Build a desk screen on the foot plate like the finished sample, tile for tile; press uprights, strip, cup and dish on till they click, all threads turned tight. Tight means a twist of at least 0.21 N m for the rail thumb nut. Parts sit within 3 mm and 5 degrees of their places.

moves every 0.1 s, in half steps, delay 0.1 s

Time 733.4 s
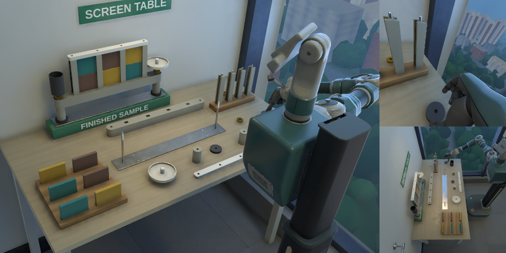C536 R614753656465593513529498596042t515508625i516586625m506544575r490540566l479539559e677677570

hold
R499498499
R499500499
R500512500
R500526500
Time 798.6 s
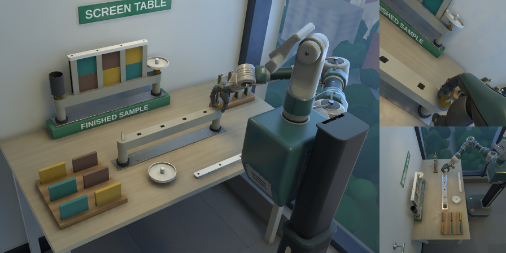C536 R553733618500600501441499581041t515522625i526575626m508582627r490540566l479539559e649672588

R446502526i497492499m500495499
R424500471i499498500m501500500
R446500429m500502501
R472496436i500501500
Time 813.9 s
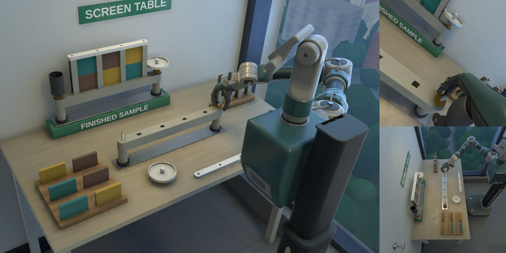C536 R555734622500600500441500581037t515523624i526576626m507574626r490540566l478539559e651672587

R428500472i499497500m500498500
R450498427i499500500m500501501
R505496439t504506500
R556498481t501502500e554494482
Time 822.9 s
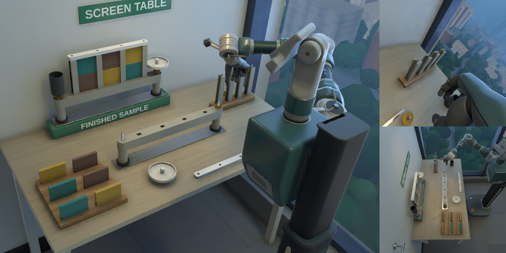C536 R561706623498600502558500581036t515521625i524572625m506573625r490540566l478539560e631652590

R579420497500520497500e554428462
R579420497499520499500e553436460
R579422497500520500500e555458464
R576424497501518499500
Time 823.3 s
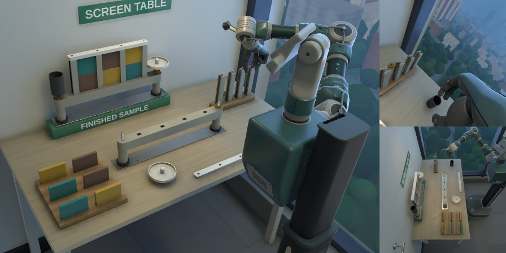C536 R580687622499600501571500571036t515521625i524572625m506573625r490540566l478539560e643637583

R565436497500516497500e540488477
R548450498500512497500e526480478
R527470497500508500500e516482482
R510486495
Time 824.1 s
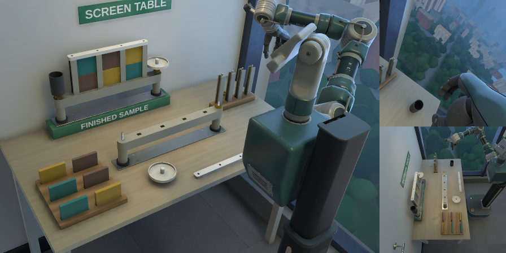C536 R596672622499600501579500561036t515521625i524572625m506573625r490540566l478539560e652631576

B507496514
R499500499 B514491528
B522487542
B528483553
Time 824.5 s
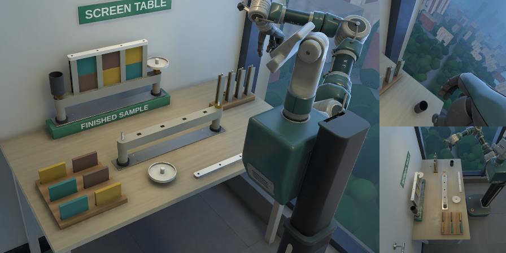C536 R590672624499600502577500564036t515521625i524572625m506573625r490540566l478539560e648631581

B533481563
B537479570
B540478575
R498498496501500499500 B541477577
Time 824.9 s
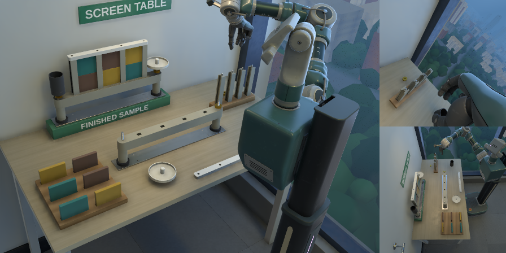C536 R557673639498600501562500578036t515521625i524572625m506573625r490540566l478539560e626631604

B540478577
B538479574
B535480568
B531482559
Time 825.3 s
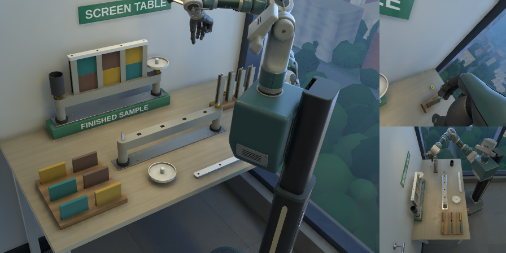C536 R523673646499600501546499589036t515521625i524572625m506573625r490540566l478539560e593631627

B526485548
B519489536
B511493523
B504497510
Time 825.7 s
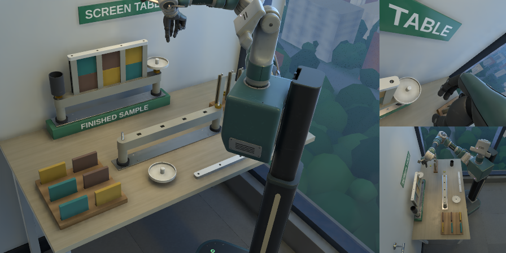C536 R495673646499600501531499595036t515521625i524572625m506573625r490540566l478539560e569631639

hold
hold
R499500499
hold
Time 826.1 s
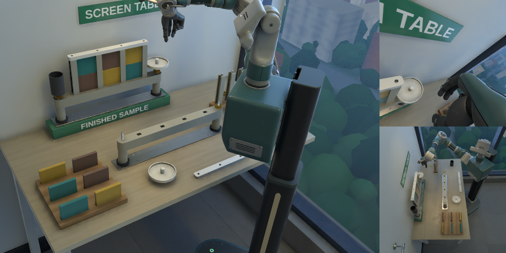C536 R494672645498600501531499595036t515521625i524572625m506573625r490540566l478539560e567631640

hold
hold
hold
R519516509500506500500
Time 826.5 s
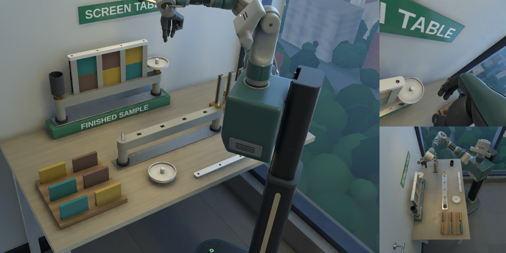C536 R494673646499600501530499595036t515521625i524572625m506573625r490540566l478539560e566631640

R538536524500512500500
R557554539500518500500
R568564544500522500500
R574570546500524500500
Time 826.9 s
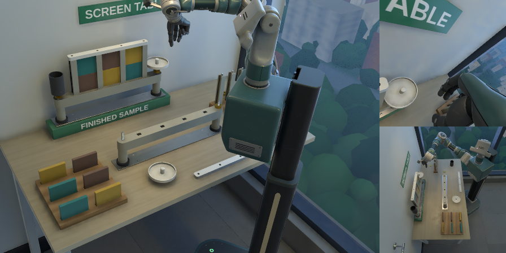C536 R500679650499600501538500593036t515521625i524572625m506573625r490540566l478539560e572636643

R576572548500524500500
R574572549501524499500e560558514
R574572549501524499500e560554509
R574570549500526500500e560560506
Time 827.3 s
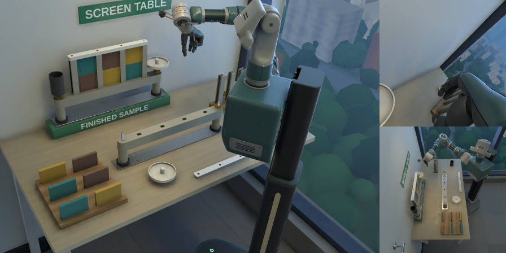C536 R518697663499600501555500584036t515521625i524572625m506573625r490540566l478539560e584649647

R574570549500526500500e560566503
R574572549501524499500e555568499
R574572549501524499500
R574572549501524499500
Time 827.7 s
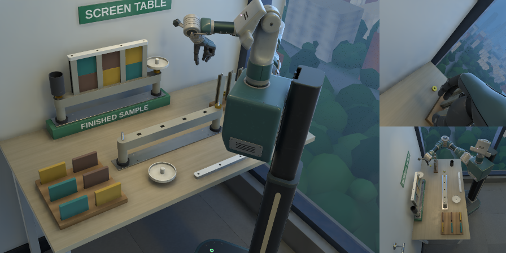C536 R533712673500600501569500572036t515521625i524572625m506573625r490540566l478539560e596662648

R574572549500524500500
R573572548500524500500e542544487
R573572548501524501500e535526489
R574570549503524500500e528510490
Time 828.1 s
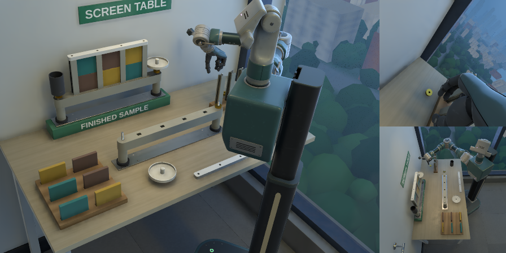C536 R549728684500600500581500559036t515521625i524572625m506573625r490540566l478539560e606674645

R573572548501524499500e520500494
R566568544500524500500e507494498
R558564537500524500500e497492503
R539556525500518500500
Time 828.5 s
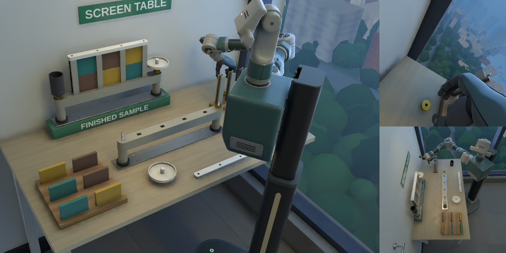C536 R563743694500600500590500543036t515521625i524572625m506573625r490540566l478539560e610675644

R520546510503510500500
R506526503503504500500
hold
hold
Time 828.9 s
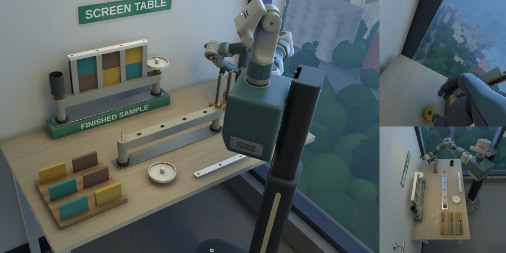C536 R567752697500600501593499537036t515521625i524572625m506573625r490540566l478539560e608674645

R501498496
R501502496
R497518492499500501500
R493534490
R494542492499500501500
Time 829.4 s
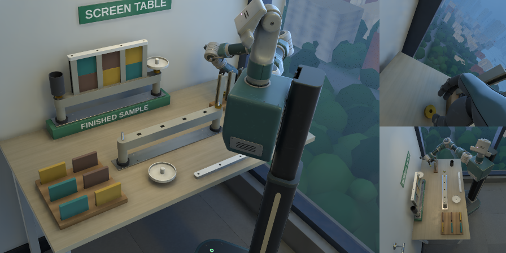C536 R567754696500600500593500537036t515521625i524572625m506573625r490540566l478539560e608673645

R497542494t500503500i500497500m500497500
R501532496t500505500i500495500m500495500
R503518497t500505500i500495500
R501508496t500505500i500495500m500495500
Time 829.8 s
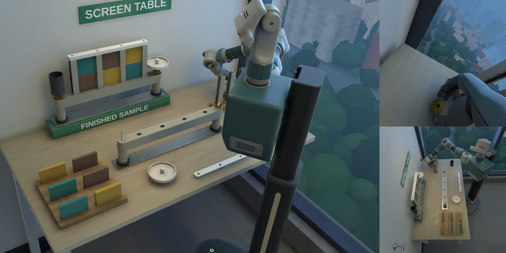C536 R566762696499600500593500537029t515525625i524569625m506569625r490540566l478539560e603672647

R501504496t500499500i500495500m500495500
R500502497i500499500m500495500
R500502497m500495500
Rm500495500
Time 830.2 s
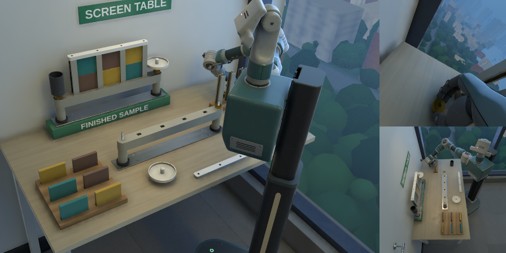C536 R566763696499600500593500537026t515524625i524566626m506564625r490540566l478539560e602672647

Rt500506499i499496499m500499499
Rt501509498i499494499m500499499r500500497l501500498
Rt500507499i500496499m500500499
Rt501507499i500496499m500498499r500500497l501500497
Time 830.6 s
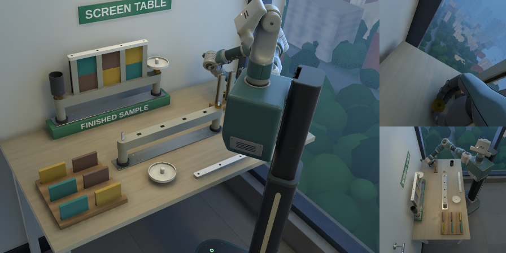C536 R566764696499600500593501537022t515526624i524564625m506562625r490540564l479539559e602672647

Rt501508499i499495499m500497499r500500497l501500497
R501496499t501508498
R501494499t501509498i499493499m500496499r500500497l501500498
Ri499493498r500500497l500500498
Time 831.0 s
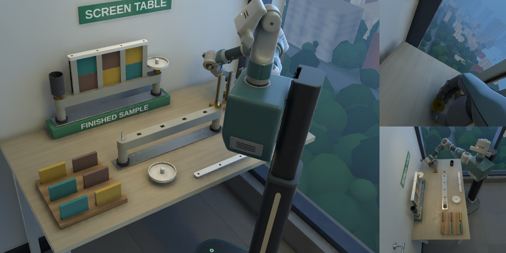C536 R566764696499600500593501537021t515527624i524565626m506562625r490540561l479539555e602672647

Rl500500498
hold
Rr500501498l500501498
R503484497500498500500
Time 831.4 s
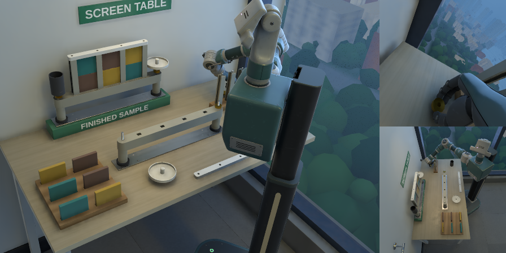C536 R566763696499600500593501537021t515527624i524564626m507561625r490540559l479539553e602672647

R503460497500494500500
R501430496500486500500r499501499l500501499
R498402496500476500500e553504481
R494390489500470500500t501511497i499493498r500501499l500501499e552504479
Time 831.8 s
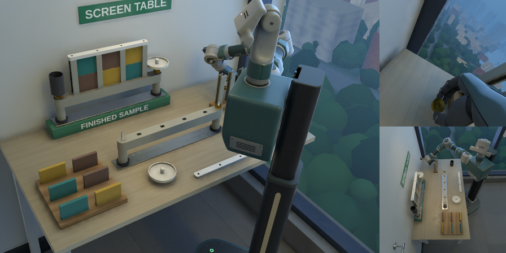C536 R566753696499600500590501544021t515527624i524564625m507561625r490541557l478540552e608673645

R483390477500470500500t501512497i499492498m499496498r500502499l500501499
R473406462500470500500t501514497m499495498
R462426449500470500500
R458452442501468499500
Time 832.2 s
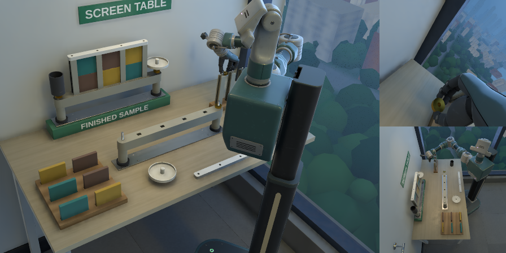C536 R562732690499600499578501562020t515527624i524564626m506561625r490543556l478542551e617674641

R455470440501466499500t502513497
R450484433500464500500
R440490420499464501500
R433492411499466501500
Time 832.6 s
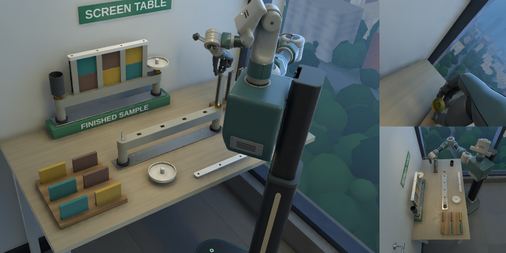C536 R552726677499600500560500580020t515527624i524564626m506561625r490543556l478542551e618674640

R431492407499468499500
R431492407499468499500
R428492407499468501500
R431494407499468501500
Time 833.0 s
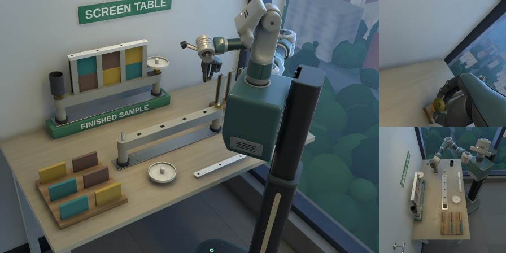C536 R537725658500600500539500592020t515527625i524564626m506561625r490543556l478542551e610671644

R431494407499468501500t501513497i499491497m500496499
R431492407500468500500
R431492407500466500500
R432492405500466500500
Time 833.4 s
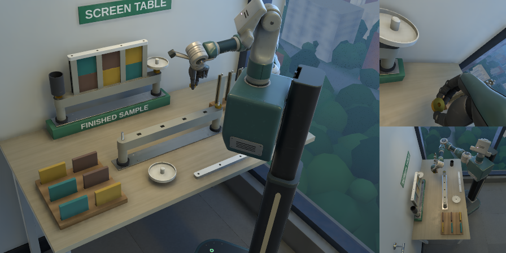C536 R524724642500600500520500598020t515527625i524564625m506561625r490543556l478542551e594669649

R434492407499468501500e398462501
R431492407499468501500e397454497
R431490409499468501500
R434494407499468499500
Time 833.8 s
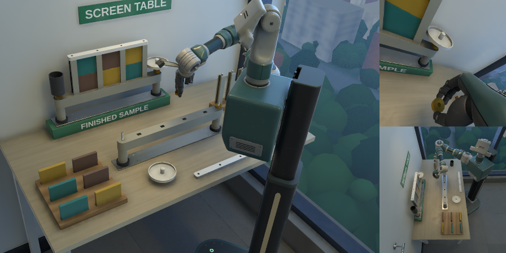C536 R507722620499600500493500600020t515527625i524564625m506561625r490543556l478542551e571662650

R432492405499468499500
R431492407499468501500
R431492407499468501500
R432492408499468501500
